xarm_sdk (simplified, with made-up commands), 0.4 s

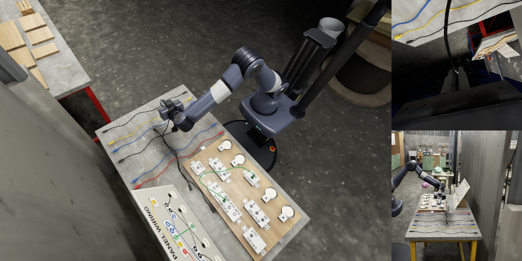R 582 -254 207, -7 -91 -41, 100 -8 0, 11. Base. Camera 841 326 1008, -32 -39 -87, -80 60 3
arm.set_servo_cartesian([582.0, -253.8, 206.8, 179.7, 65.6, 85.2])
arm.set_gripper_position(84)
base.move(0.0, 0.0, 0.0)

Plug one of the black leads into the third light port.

arm.set_servo_cartesian([547.5, -214.8, 263.8, 179.8, 70.3, 84.9])
arm.set_gripper_position(0)
base.move(0.0, -0.2, 0.0)
